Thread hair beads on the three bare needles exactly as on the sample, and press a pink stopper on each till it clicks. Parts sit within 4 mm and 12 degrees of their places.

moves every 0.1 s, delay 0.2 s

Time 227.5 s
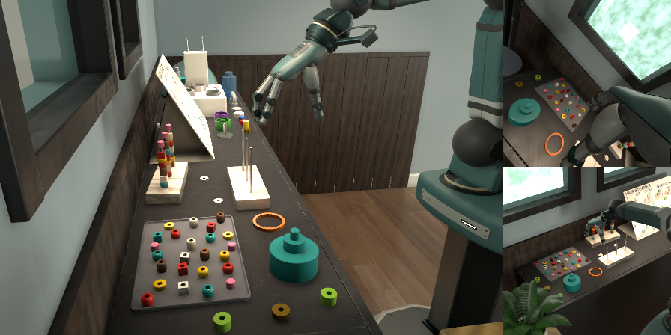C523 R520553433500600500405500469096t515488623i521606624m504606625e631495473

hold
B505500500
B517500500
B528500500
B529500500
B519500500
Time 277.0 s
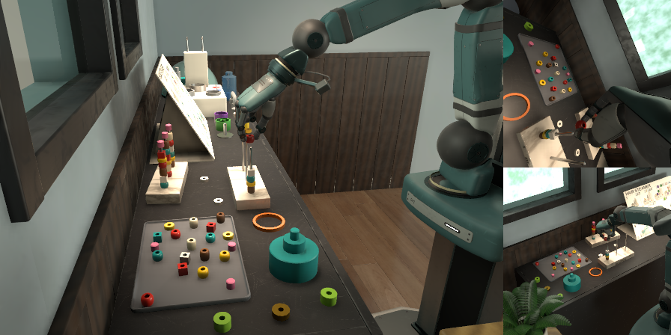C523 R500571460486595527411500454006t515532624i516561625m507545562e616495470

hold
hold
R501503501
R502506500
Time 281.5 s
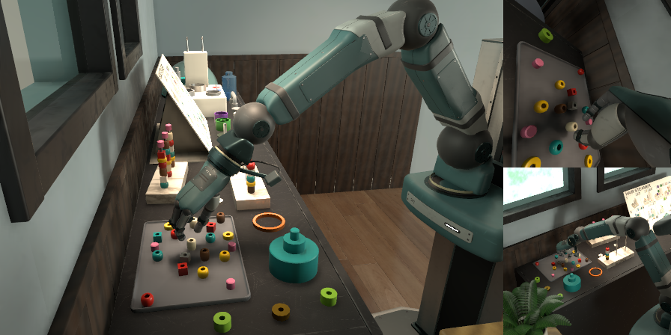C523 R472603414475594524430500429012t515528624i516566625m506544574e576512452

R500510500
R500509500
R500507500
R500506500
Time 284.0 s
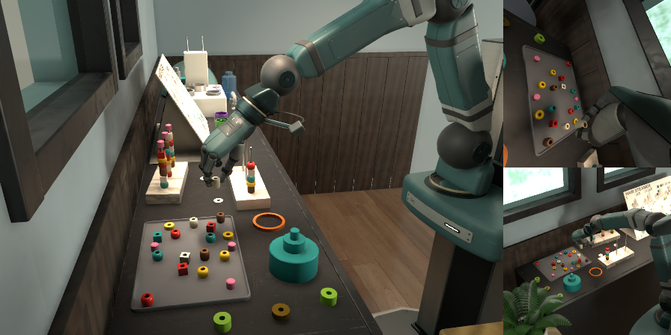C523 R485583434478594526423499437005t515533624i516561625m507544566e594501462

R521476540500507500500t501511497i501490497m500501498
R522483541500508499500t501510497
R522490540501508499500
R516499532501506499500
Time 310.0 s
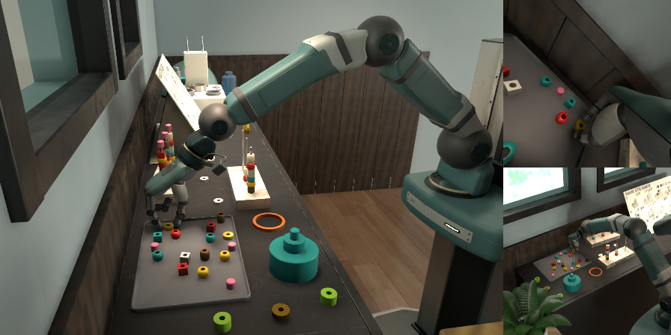C523 R457610433500600500402500480009t515530624i515564626m506543574e564521458

Rt501507497i501492497m500500499
Rt501511496i502489496m500500497
Rt501508498i501492498
R500499500t501505499i501495499m500500497
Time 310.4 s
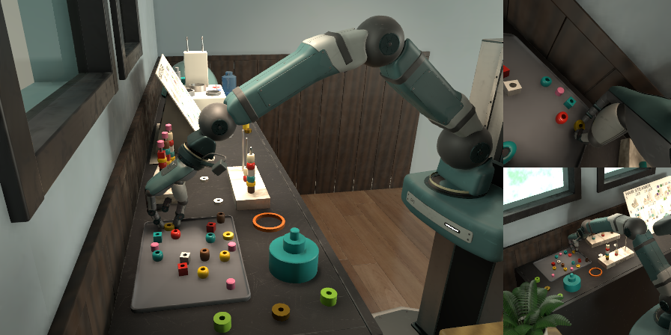C523 R457610433500600500402500480007t515531624i515560626m506544573e564521458

R501490500m500500497
R502479502500501500500m500500497
R509471511500502500500t500505499m500500497
R517468520500503500500
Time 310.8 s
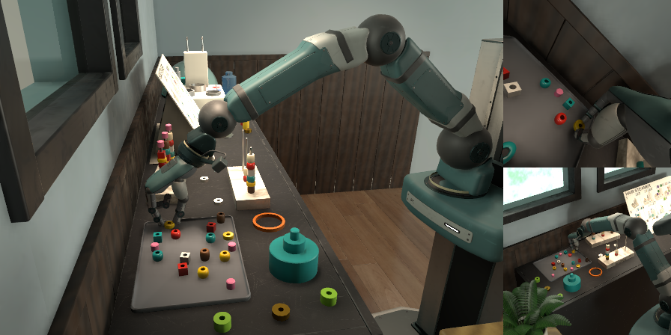C523 R458607433500600500402500480007t515531624i516561626m506544570e565521458

R524467526500504500500
R527468530500505500500t500506498
R528468533500505500500t501507498i501493498m500500499
R528468533500505499500t501508498i501492498m500500498
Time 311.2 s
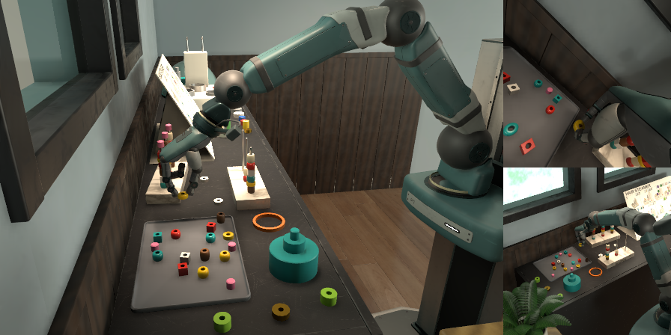C523 R466593442500600500401500485007t515530624i516560626m506544567e574512462

R528468534500505499500t501509498i501491497m500500497
R528469535500506499500t501510498i501490497
R530472536500506499500t501509498i501491497m500501498
R531476537500507500500
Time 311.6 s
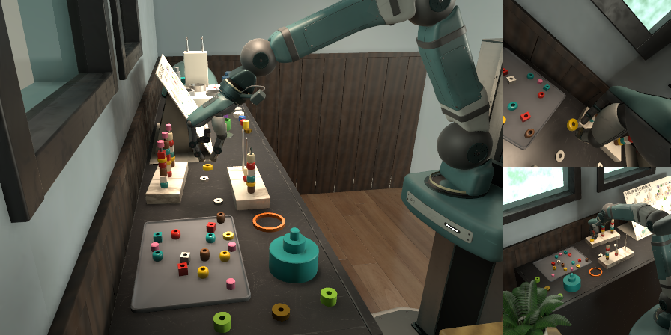C523 R478580456499600500400499493000t516536623i517554624m506544565e590502468

R531484537500507500500t499498502i499502502m500499510
R520493525500505499500t499499502
Rt500501502i500500502
Rt500504500i501497500
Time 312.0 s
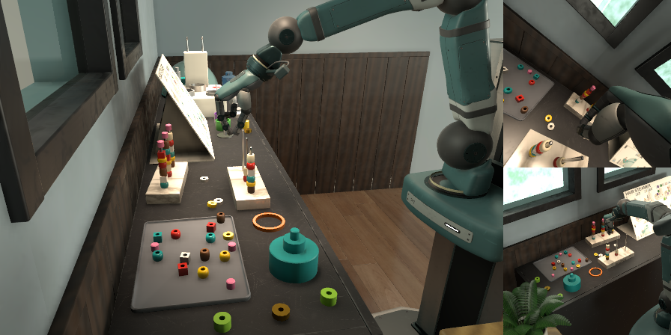C523 R491571471499600500400499504000t516538624i517553625m506543569e605497471

Rt500505500i501497500
R500500500t500504499i500496499
R496506496500500499500t500502499i500498499
R491515492499499498500t500496499i499503499
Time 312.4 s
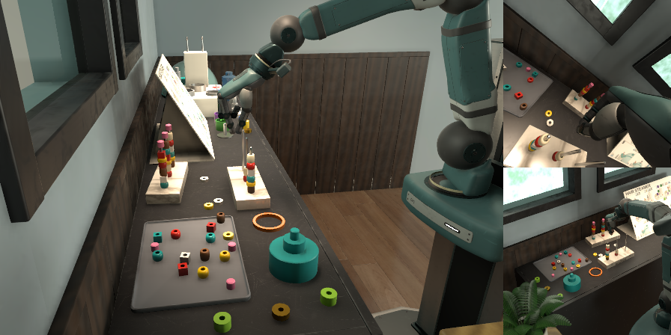C523 R492571472500600500400500504000t515540625i517553626m506543574e607497471

R484524488499498496500t500492499i499511500
R479532484499498495500t500492500
R477537481499498494500
R477537480498499494500
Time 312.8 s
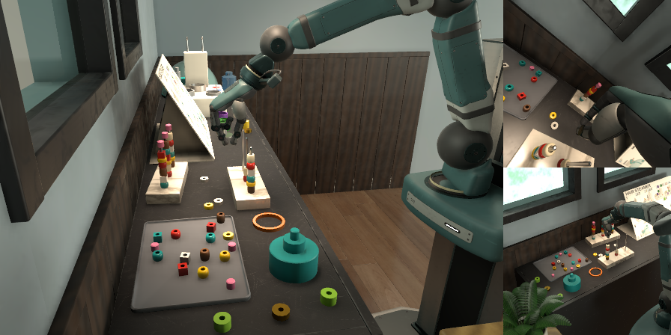C523 R487579468504600499400505503000t515535624i516558625m506543574e600498471

R480535482499499495500
R483533484499499496500
R488528489499500497500
R494523494
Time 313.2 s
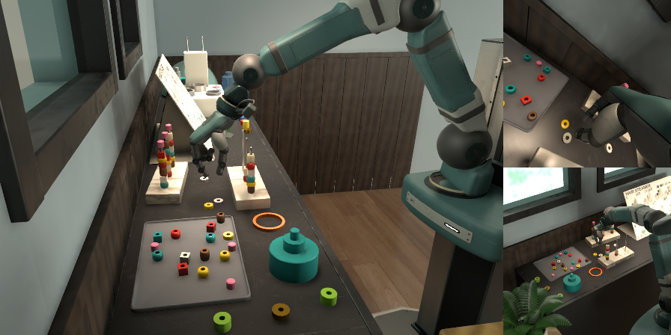C523 R478594460514599497401514500007t515531624i516562626m506543574e583505469

R498514498
R500505499
hold
hold
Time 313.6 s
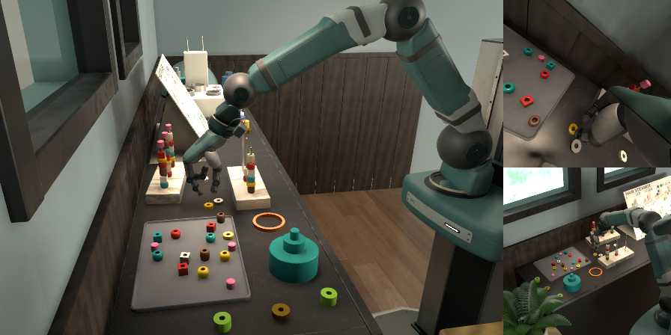C523 R475603458516599496401516500007t515531624i516562626m506543574e576510468

R500506500
R501512500
R501513500
R500511500
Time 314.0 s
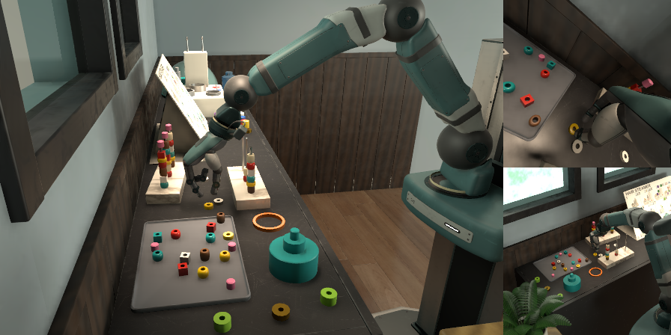C523 R476605458515599496401515500007t515531624i516562626m506543574e576510468

R500510500
R500508500
R497503500
R494501500
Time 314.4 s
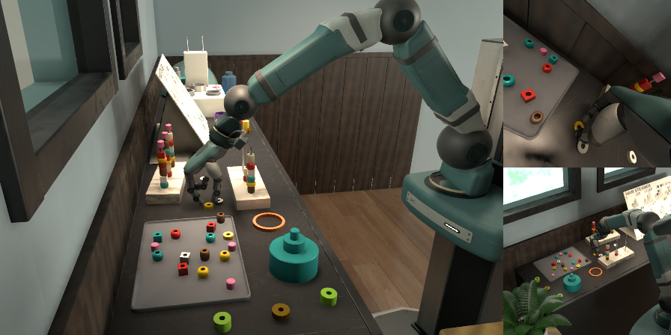C523 R476609458516599496401516500007t515531624i516562626m506543574e574512468

R493500500
R492500500
R493500500
R494500500t500495500i499505500
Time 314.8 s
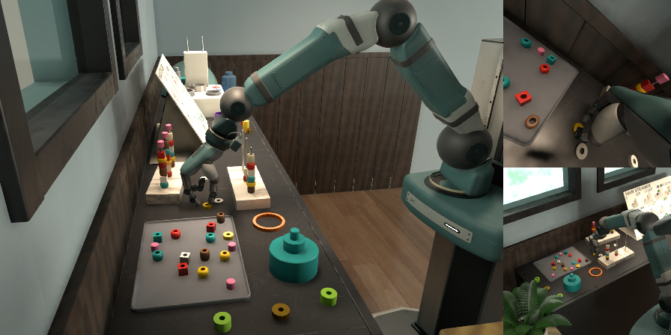C523 R473610457515599496401515500007t515531624i516562626m506543574e572513468

R498499500500499504500
R502498500500499509500
R505497500500499511500i500502500
R505498500500499510500
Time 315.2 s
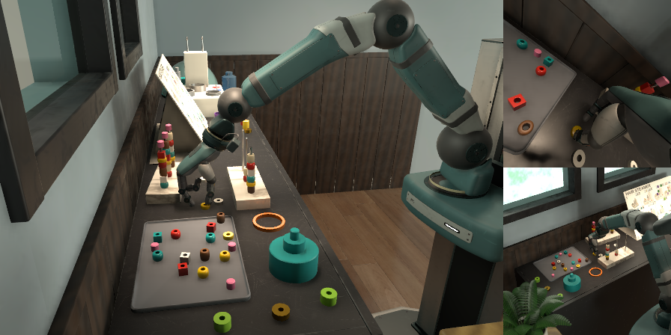C523 R471610457511599497401511500013t515527624i515566626m506543574e571514468

R503499500
R501500500500500502500
hold
hold
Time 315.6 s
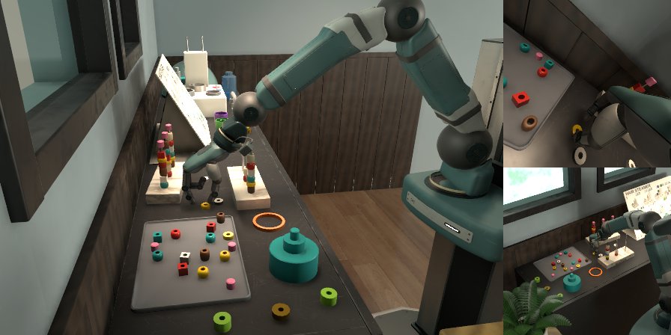C523 R472609458500600497400500499014t515526624i515567626m506543574e576510468

R503500499503495500500
R506501498506491500500
R505504499505493500500
R502507500502497500500
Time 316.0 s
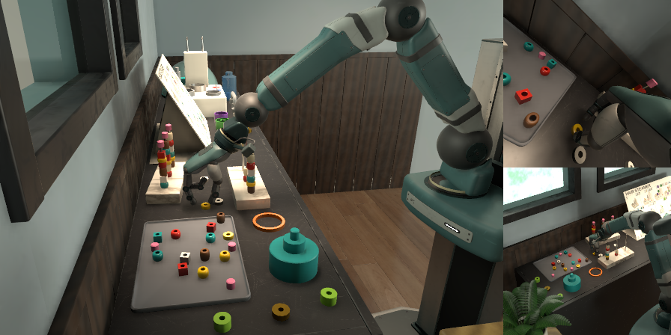C523 R473609457500600500400500494014t515526624i515567626m506543574e576510468

R500506500501499500500
hold
hold
Rt500506500i500495500
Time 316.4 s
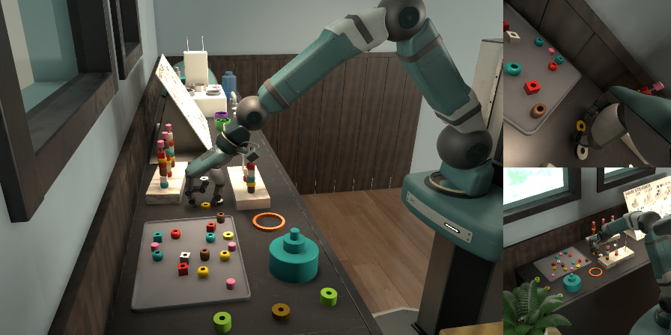C523 R474611457499600503401500489014t515526624i515567626m506543574e576510467

hold
Ri500494500
Rt500505500i501493500
Rt500502499i500496499
Rt501506498i501493497m500500499
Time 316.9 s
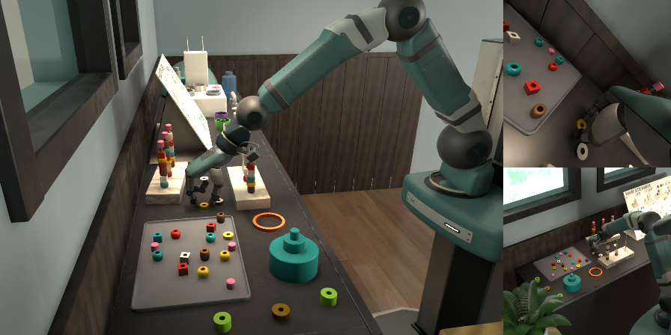C523 R474611457499600503401499489008t515531625i515564626m506543574e576510467

Rt501510497i502490496m500500497
Rt501511497i502490497
R500498500m500500497
R500489500m500500497
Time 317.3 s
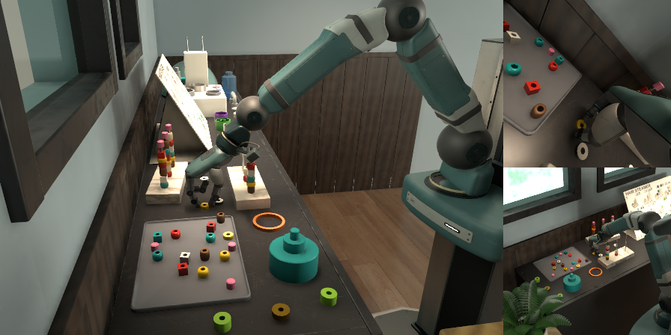C523 R474611457499600503401500489006t515532624i516562625m506543573e576510467

R502478501m500500497
R508468507500501500500m500500497
R513461513500502499500
R518458517500503499500t502510497m500500497
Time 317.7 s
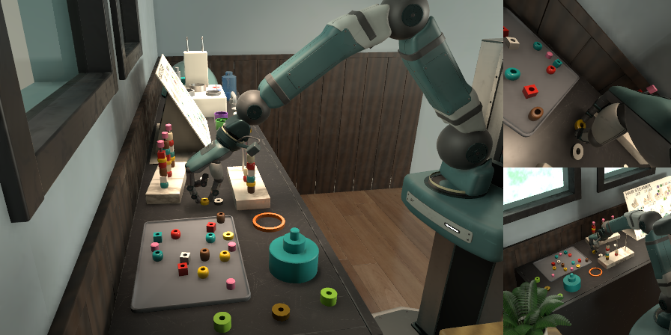C523 R474607457499600503401500489006t515532624i516561625m506544569e579508468

R521456519500504500500
R523455521500504500500m500500497
R525456523500504499500
R527461526500505499500
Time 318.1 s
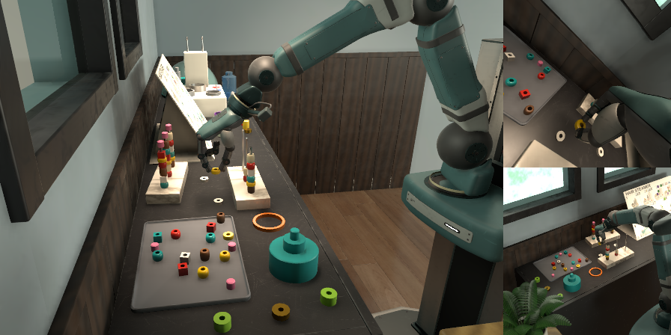C523 R482588464499600503400500493006t515532624i516562625m506544566e592501470

R528469527500506500500m500501499
R523487523500505500500
R516503516500504499500
R507506509
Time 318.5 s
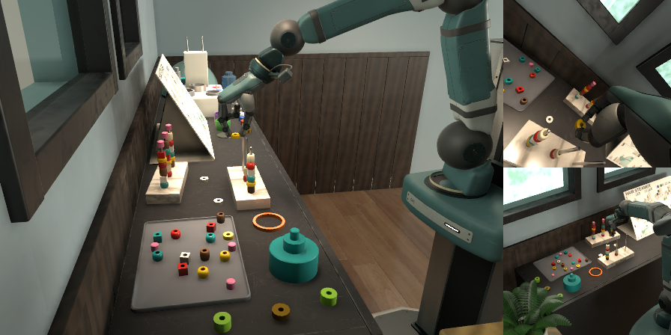C523 R494572474500600503400499501006t515533624i516562625m506544564e608496471

R502502504
hold
hold
R501503501
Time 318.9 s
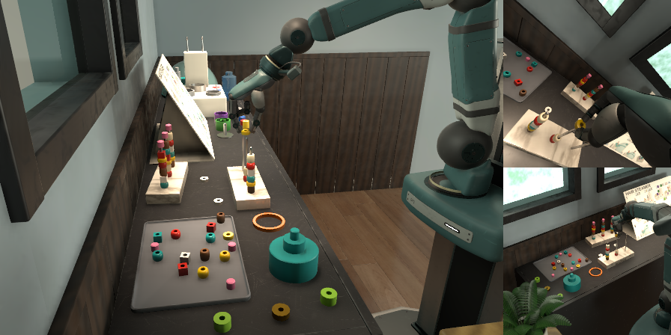C523 R498572479500600503400500505006t515533624i516562625m506545563e612496472

R502507501
R501509501
R500511500500501500500
R500512500497504501500
